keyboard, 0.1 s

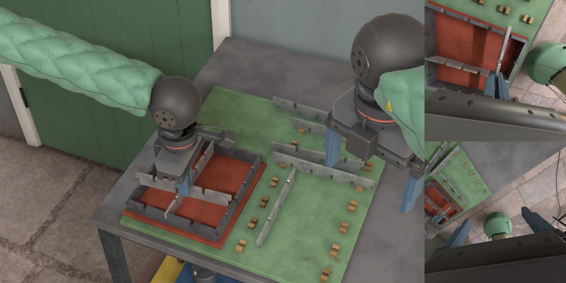R 176 639 560, 0 100 0, 70 0 -71, 110. L -97 880 767, 0 100 0, -35 0 -94, 5. Camera 1708, -4 70 71, 100 5 0

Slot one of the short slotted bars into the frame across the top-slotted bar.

L> a2 f2 e1 x5
